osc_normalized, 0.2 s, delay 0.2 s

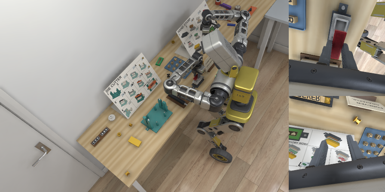R 311 -351 212, 0 0 -100, -20 98 0, 44. L 274 -60 101, 1 1 -100, -98 22 0, 22. Base. Camera -120 963 1576, 39 -40 -83, -87 -45 -18

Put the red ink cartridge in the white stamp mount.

[0.000, 0.000, 0.000, 0.000, 0.000, 0.000, 0.20, 0.002, -0.002, -0.028, 0.000, 0.000, 0.000, 0.68, 0.000, 0.000, 0.000]
